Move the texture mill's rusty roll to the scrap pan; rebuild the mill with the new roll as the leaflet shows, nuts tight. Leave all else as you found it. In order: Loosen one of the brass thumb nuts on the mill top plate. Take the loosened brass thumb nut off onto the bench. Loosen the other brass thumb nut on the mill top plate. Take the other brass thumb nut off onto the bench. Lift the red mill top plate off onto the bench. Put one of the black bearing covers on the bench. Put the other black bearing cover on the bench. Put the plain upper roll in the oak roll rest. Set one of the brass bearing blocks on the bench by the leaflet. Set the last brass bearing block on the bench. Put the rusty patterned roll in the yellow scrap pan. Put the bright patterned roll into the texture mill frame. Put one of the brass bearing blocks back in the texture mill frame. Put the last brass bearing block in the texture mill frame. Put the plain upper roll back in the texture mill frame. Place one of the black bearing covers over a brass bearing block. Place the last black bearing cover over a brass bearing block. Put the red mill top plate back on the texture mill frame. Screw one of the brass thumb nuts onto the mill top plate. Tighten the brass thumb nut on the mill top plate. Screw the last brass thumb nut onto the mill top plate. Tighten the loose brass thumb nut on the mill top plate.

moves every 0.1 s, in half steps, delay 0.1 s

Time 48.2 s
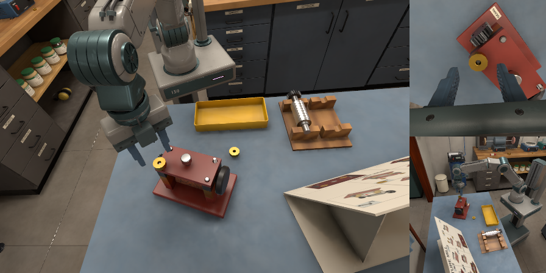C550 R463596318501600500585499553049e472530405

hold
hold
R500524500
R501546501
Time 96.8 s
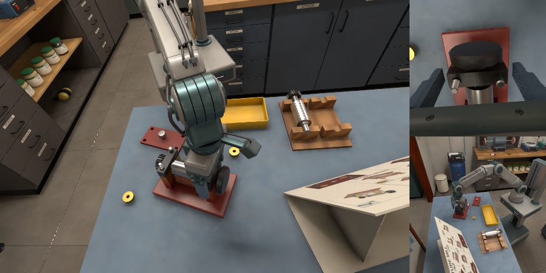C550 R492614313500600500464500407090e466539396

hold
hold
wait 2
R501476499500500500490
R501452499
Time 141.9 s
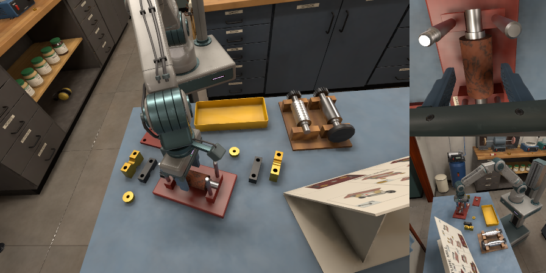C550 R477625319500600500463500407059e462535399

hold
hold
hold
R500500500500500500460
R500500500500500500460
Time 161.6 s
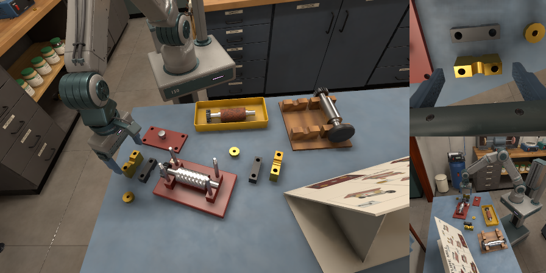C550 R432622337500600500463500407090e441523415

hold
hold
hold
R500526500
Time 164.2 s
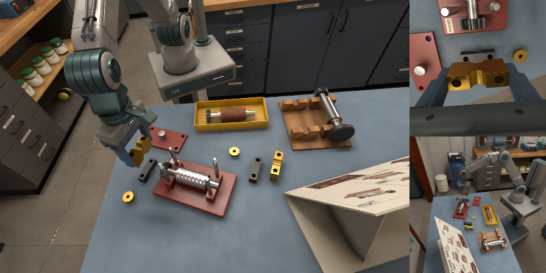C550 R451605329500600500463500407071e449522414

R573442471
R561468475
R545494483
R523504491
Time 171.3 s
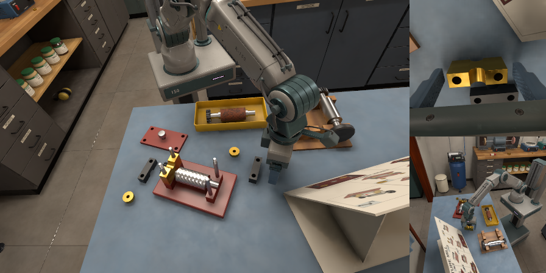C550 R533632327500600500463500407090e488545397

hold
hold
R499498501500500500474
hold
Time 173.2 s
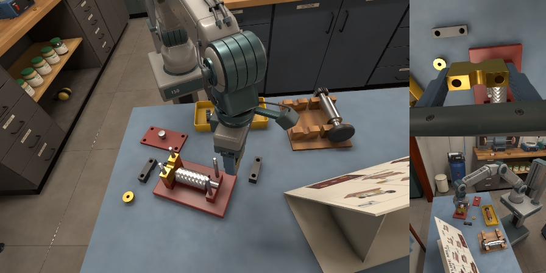C550 R502600316500600500463500407072e471536399

R445496482
R470506490
hold
hold
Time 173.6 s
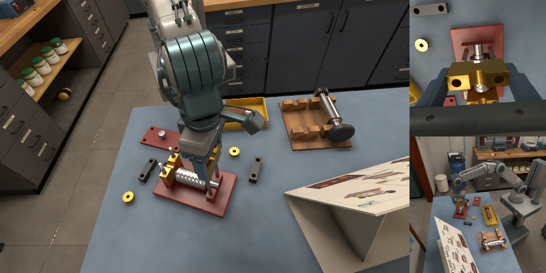C550 R492599313500600500463500407071e468537398

hold
hold
hold
R500502500
R500506500
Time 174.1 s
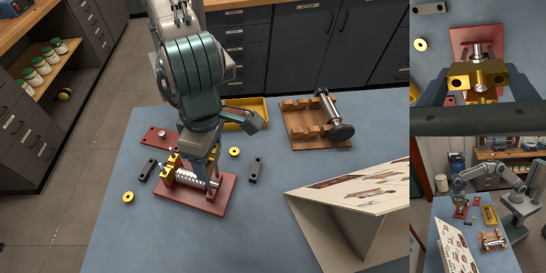C550 R492599313500600500463500407071e468537398

R499508501
R499508501
R499508501
R500508500
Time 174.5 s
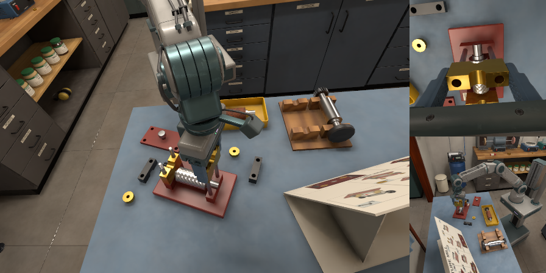C550 R492601313500600500463500407071e468537398

R500508500
R500508500
R500508500
R499508501
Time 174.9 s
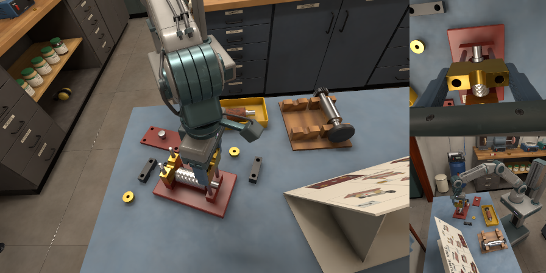C550 R492603313500600500463500407071e468537398

hold
hold
hold
hold
R501518501
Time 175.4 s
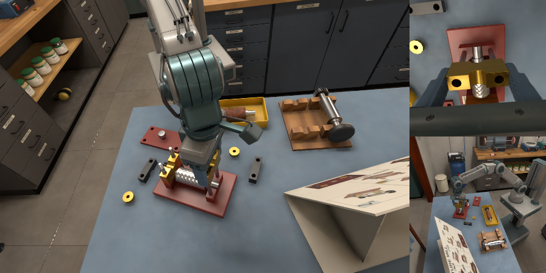C550 R492604313500600500463500407071e468537398

R501540501
R501556501
R501554501
R501548501
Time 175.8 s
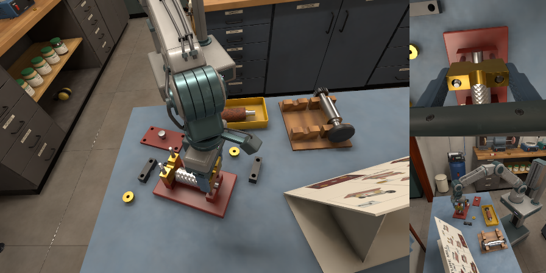C550 R492614313500600500463500407071e468539396

R501538501
R501528501
R501520501
hold
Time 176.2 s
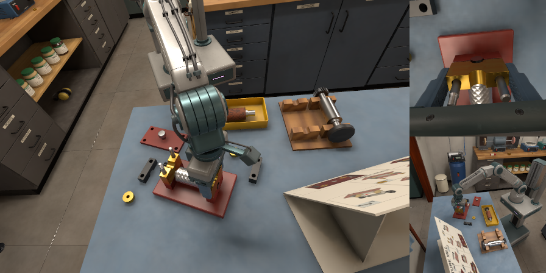C550 R492621313500600500463500407072e468540395

hold
R500498500
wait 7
R500498500500500500519
R500500500
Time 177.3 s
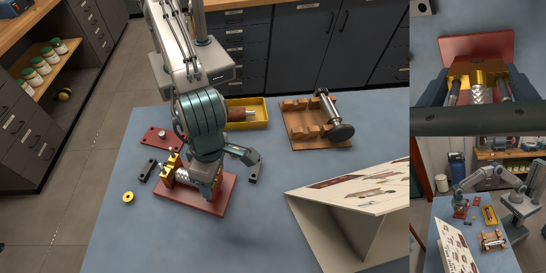C550 R492621313500600500463500407083e468540395

hold
hold
hold
hold
R501478501
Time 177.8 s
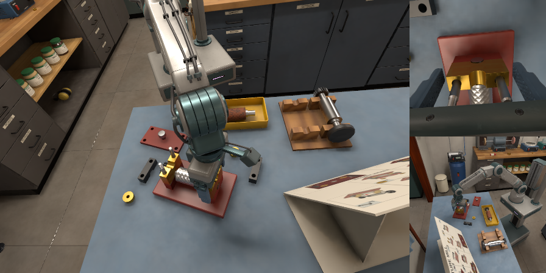C550 R492621313500600500463500407090e468540395

R501454501
R504432501
R509426506500502500500
R528424517500512500500
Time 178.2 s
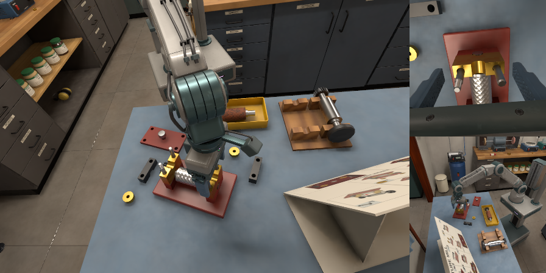C550 R493609313500600500463500407090e468538397

R553430532500520500500
R574454544501528499500
R588478553501534499500
R593496557500538500500
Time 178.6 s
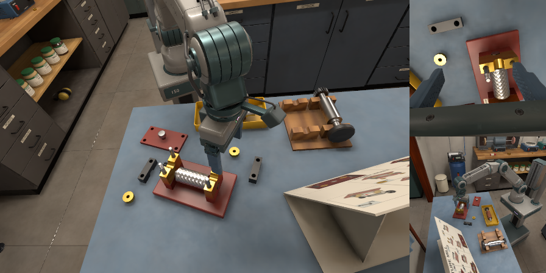C550 R506599321500600500446500416090e474532403

R597504558500538500500
R595506560500538500500
R597508558501538499500
R597506558499538499500
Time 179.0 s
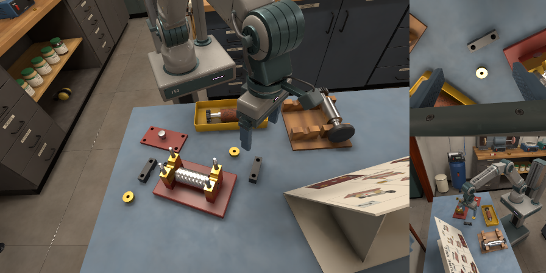C550 R526600333500600500426500433090e483529410

R595508560499538499500
R595508560501538499500
R597508558501538499500
R597510558500538500500
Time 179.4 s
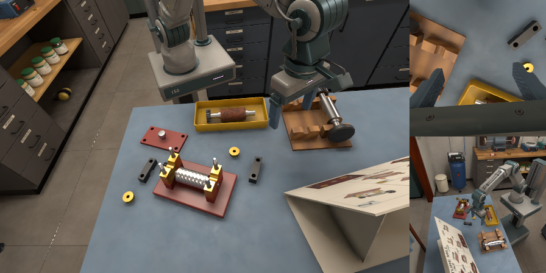C550 R545602345500600500411500455090e493529415

R598508560499538499500
R597508558500538497500
R594508555501538499500
R588516556500536500500
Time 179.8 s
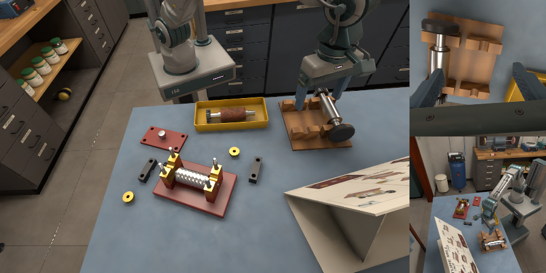C550 R565604357500600500402500481090e503532419

R583522550500532500500
R563532539500524500500
R541538524501516499500
R519528513
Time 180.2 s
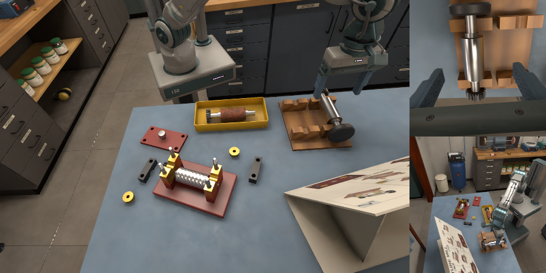C550 R578610366500600500400500499090e512537422

R506510503499502499500
hold
hold
hold
hold
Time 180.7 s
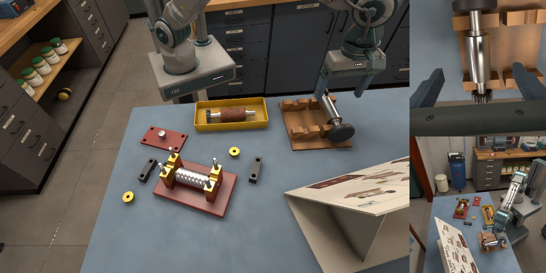C550 R579611366500600500400500500090e513537422

R497522500500500500473
R494548500
R496566499
R499566499
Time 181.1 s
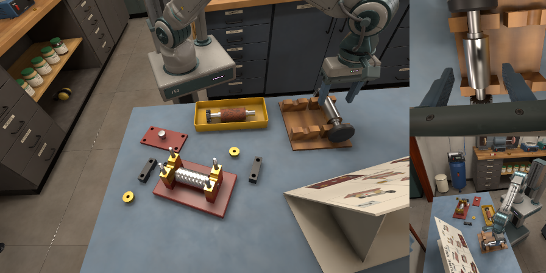C550 R578619366500600500400500500063e513538421

R500556500
R499540501
R500520500
R500508500
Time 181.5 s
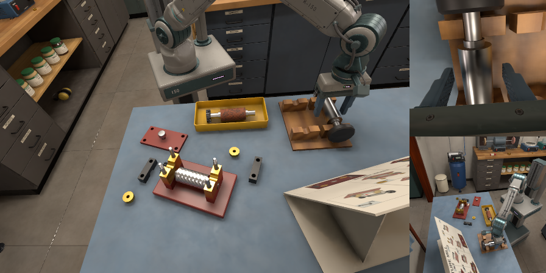C550 R578628366500600500400500500063e515541420

hold
hold
hold
R500498500500500500460
R500498500500500500460
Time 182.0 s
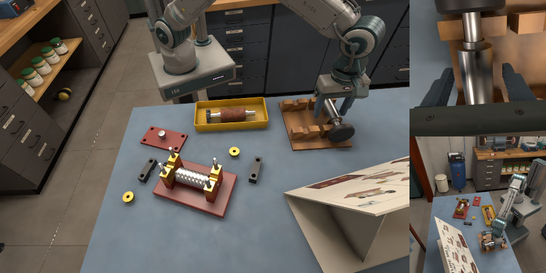C550 R578628366500600500400500500061e515541420

R500498500500500500460
R499500501500500500490
R499500501500500500490
R499500501500500500490
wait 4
R500474500
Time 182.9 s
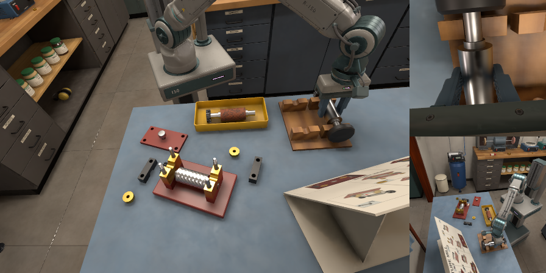C550 R579628366500600500400500500039e515540420

R499448499
R496422496
R484406493499496499500
R459418482499486499500
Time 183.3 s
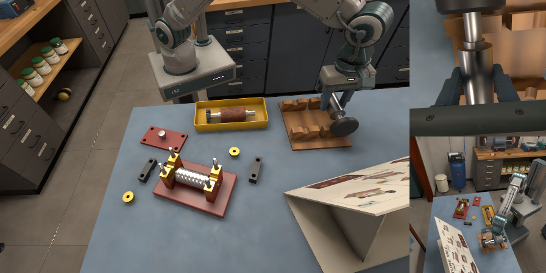C550 R577617366500600501400500499039e512537421

R432432467500476500500
R406454456501470501500
R399464452501468501500
R395472453500466500500
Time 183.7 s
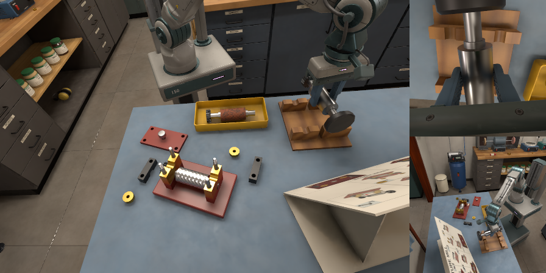C550 R561608358500600503402500479039e502531419

R393474452500464500500
R393474452501464501500
R395476450501466501500
R395474453501466501500
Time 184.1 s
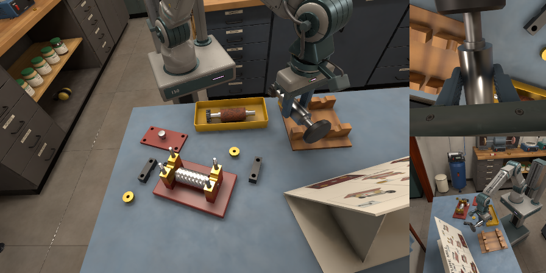C550 R540604348499600504411501455039e490527416

R395474453500466503500
R395474453500464503500
R395476450501464501500
R393476452501466501500
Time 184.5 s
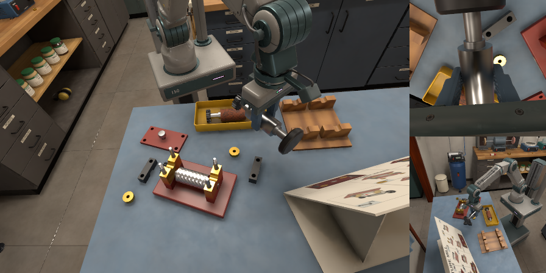C550 R519601338496600505425501434039e481526412

R395476450500466503500
R396476452500464503500
R396476452500464503500
R395476453501466501500
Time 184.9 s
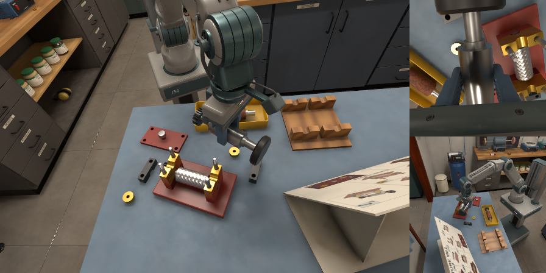C550 R497598328494600505444501417039e472528408

R399476455499468501500
R415478461499472501500
R435482470499478501500
R466486483500488500500
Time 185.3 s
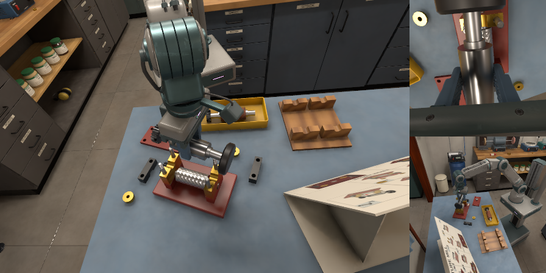C550 R480595319492600504462500407039e465531403

hold
R501490501
hold
hold
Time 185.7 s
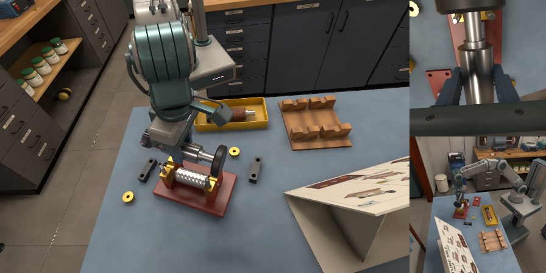C550 R478595318491600504464500407039e465532403

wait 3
R500490503
hold
hold
R501490501
hold
R501504501
R501526501
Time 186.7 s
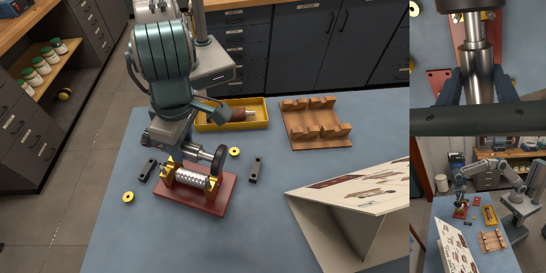C550 R478594319492600504464500407039e465531403

R501548501
R501560501
R500560503
R500554503
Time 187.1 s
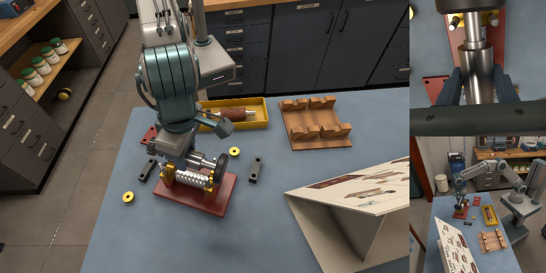C550 R479606318491600504464500407039e465533401

R500536503
R500512503
hold
hold
